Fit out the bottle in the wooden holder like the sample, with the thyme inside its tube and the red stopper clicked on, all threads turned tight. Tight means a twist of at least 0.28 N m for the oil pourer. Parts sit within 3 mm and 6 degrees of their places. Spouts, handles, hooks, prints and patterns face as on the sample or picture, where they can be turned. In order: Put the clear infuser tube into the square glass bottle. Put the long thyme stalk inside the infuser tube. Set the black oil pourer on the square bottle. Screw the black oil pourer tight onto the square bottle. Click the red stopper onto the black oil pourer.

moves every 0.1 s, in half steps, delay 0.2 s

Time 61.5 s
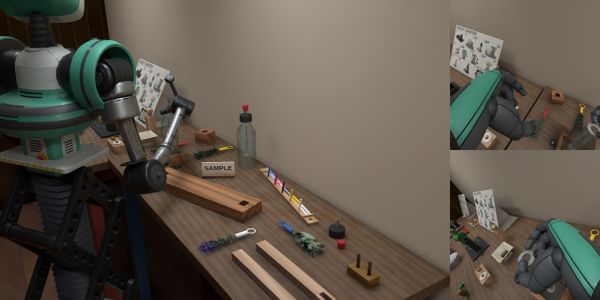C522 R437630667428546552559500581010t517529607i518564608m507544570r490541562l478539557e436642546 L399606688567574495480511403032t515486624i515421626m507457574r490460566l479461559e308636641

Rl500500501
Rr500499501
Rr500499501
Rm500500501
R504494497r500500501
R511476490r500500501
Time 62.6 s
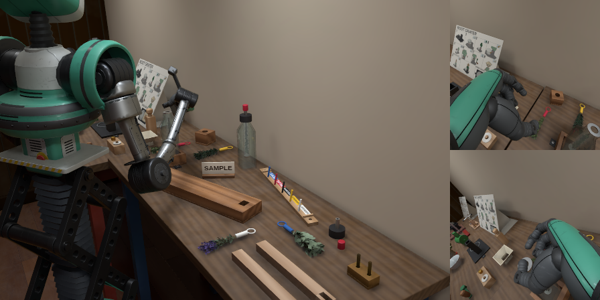C522 R441622664428546552559500581010t518529607i518565608m507544574r490540566l479538559e439641547 L399606688567574495480511403032t515486624i515421626m507457574r490460566l479461559e308636641

R500498500
hold
Ri500500501
Rt500497505i499505507m499500505
Rt500485514i500518516m498506524
Rt500470517i502532516m498529544
Rt498466511i504534508m498553544
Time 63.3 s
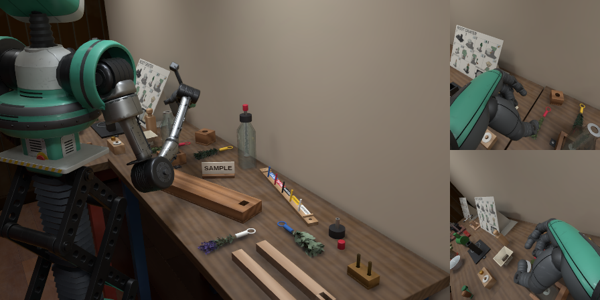C522 R443620663428546552558500581013t518528609i517568612m506544577r490540566l479538559e441640547 L399606688567574495480511403032t515486624i515421626m507457574r490460566l479461559e308636640

Rt499474504i505520502m499549527
Rt498487499i505508499m503537507
Rt499494499i503503500m503518500
hold
hold
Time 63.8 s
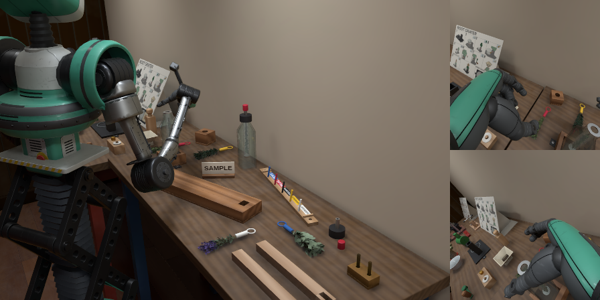C522 R443620663428546552559500581096t516489623i523604625m505600626r490540566l479538559e441640547 L399606688567574495480511403032t515486624i515421626m507457574r490460566l479461559e308636641

R529506467495504495500t500506501i500498501m500496500
R560514432488506490500t500512501i501493501m500490500e508486446
R575520413486506488500t500512501i501489500m500488500
R575520413486504488500t499512500i500489500m500488500
R574520415486504486500t499506500i500490499m500488500
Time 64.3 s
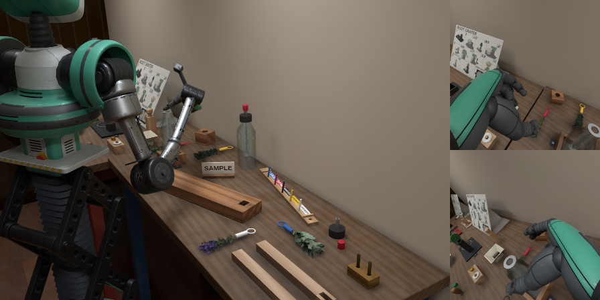C522 R451622655432552552561501579087t516497625i524599626m506600625r490540566l479538559e442639542 L399606688567574495480511403032t515486624i515421626m507457574r490460566l479461559e308636641

R572520418486506486500t500505500i500496500m500495500
R574520417486506486500t500504500i500495500m500495500
R574520415484506488500t500505500i500499500m500499500r500500499l500501500
R575520415484506488500t500508500i500497500m500497500r500500497l500501498
R575520415486506486500t500501500i500499500m500499500r499500500l500500501
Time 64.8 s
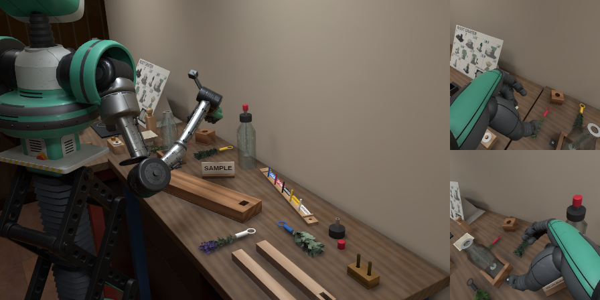C522 R470628633441565548565503576065t515507625i524587625m506587625r490540566l479538559e442633527 L399606688567574495480511403032t515486624i515421626m507457574r490460566l479461559e308636640

R574520415486506486500i500499500r500500501
R572520418486506488500
R574520417486506488500t500498500
R574520417486504486500
R574520417484506486500
